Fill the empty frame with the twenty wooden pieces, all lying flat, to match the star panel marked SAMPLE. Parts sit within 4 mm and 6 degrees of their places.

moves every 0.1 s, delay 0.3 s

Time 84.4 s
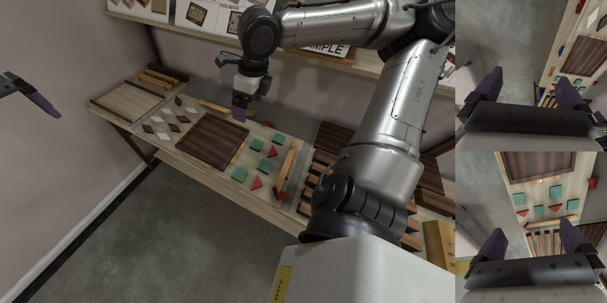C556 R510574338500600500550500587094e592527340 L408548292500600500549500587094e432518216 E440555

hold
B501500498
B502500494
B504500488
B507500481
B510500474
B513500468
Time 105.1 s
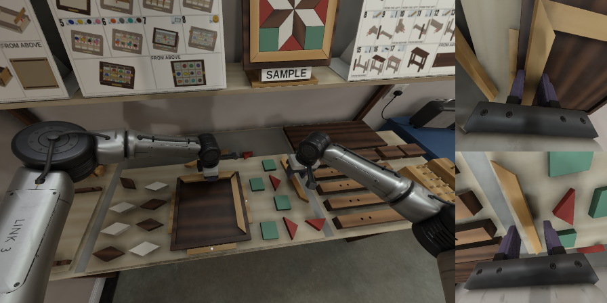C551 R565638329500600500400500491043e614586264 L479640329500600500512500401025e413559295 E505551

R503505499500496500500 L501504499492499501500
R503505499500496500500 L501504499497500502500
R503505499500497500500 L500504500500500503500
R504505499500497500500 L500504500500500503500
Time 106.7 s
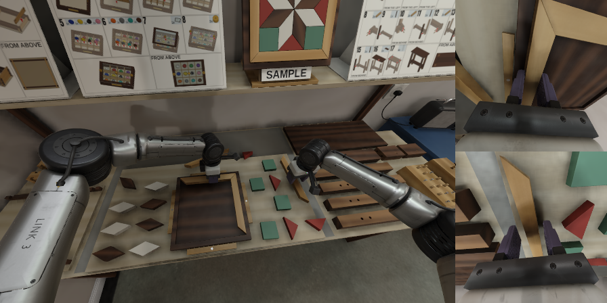C551 R568645328500600500402500480043e615589262 L480645328499599487513487402025e416566297 E505551

R500504501 L500500501501499499500
hold
R500500500 L500500500
R500499500500500499472 L500500500500500500510
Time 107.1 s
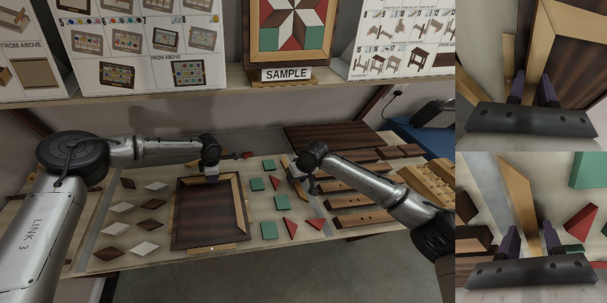C551 R568648328500600500402500480043e614590262 L480645329502599487512486402025e415566296 E505551

L500500500500500500508
R500500500
L500500500
hold
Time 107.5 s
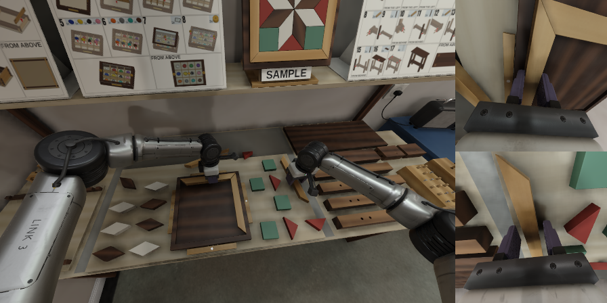C551 R568648328500600500402500480043e614590262 L480645329503599487513487402026e414566296 E505551

hold
hold
hold
hold
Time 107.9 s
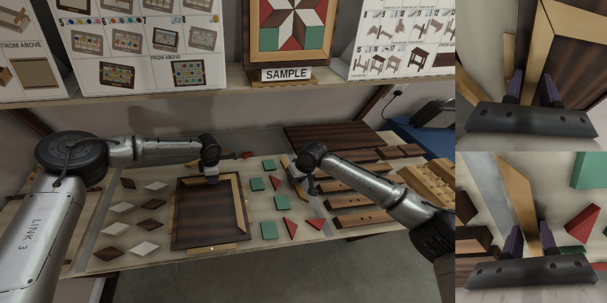C551 R568648328500600500402501480028e614590262 L480645329503599487513487402033e414566296 E505551

hold
R500496500 L500496500
R499491500 L500492501500500500510
R497479499500502501500 L499483503499498500500e500487499
R494471496500506501500 L499478505499497501500e499485498
R483469490500514500500 L498480510500496501500e501489499
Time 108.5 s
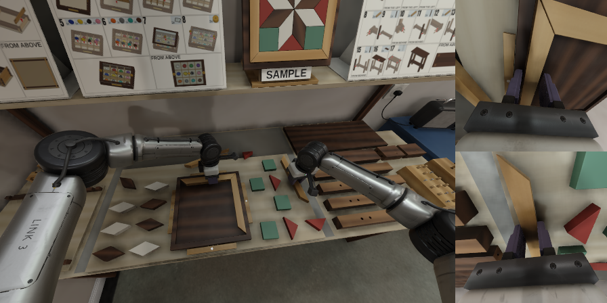C551 R568647328500600500402501480024e614590262 L480644329502599487513487402033e414566296 E505551

R471475483499521500500 L497488513499495501500
R455485474499525500500 L495494516499494501500
R446494469499527500500e487502511 L495498518499494501500
R441500466500527500500e481505515 L495500518499494501500
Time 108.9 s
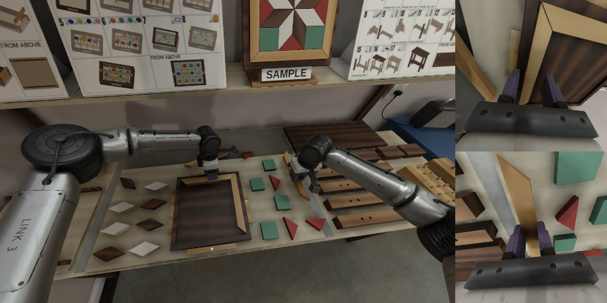C551 R563635326500600501400500494024e615585263 L479636332502599487518486402043e414561296 E505551

R440501464500528500500e477506517 L495500519499494501500
R440501464500528500500 L495500519499495501500
R439500464499528501500 L495500519500495501500
R439500464499527501500 L495500519500494501500
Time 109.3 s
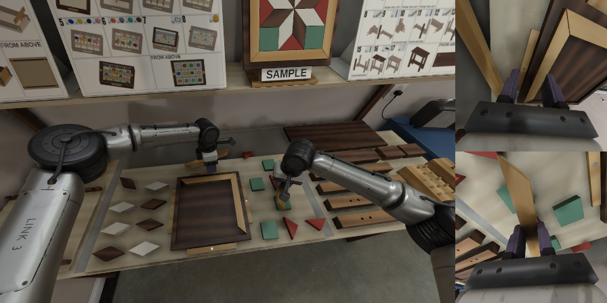C551 R541633313500600501405500532024e608587268 L477635339502599485526485405043e417563297 E505551

R439500464500528500500 L495500519499494501500
R439500464500528500500 L495501518499494501500
R439500465500528500500 L495501518499494501500
R440500465500528501500 L495500518500495501500
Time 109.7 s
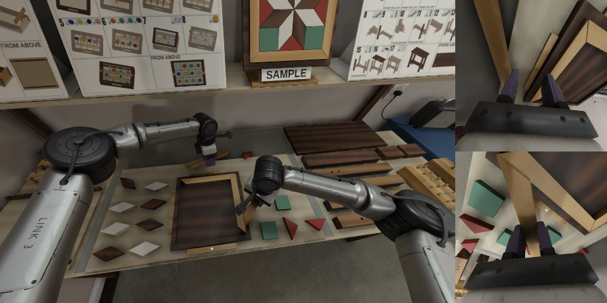C551 R516633297500600500425500566024e592592277 L475635347502599484534484407043e421566298 E505551

R443500467500527501500 L496500517500495501500
R452501471500526500500e452504509 L496501515499494501500
R463503478500525500500e462493508 L497501512499495501500
R477507487500518500500e477493505 L498503508500496500500
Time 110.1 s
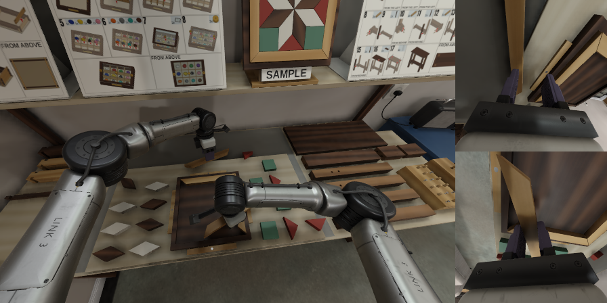C551 R491633283500600500457500590024e569598283 L473635354502598483541483410043e427569298 E505551

R489509494499510501500e489502500 L500505504
R497511497499505501500 L500507501
R500510499500502500500 L501506500
R500507500 L500504500
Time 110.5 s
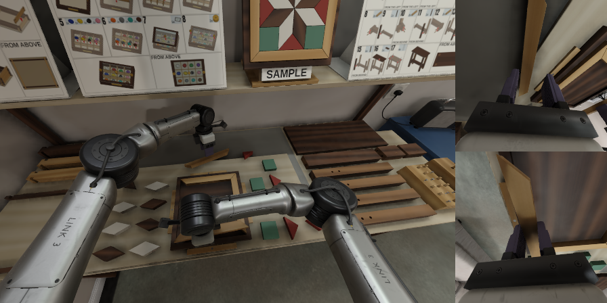C551 R477635275500600500485500599024e558597285 L472636359503598482547483414043e431572299 E505551

R500504501 L500502500
L499501500
L500501500
hold
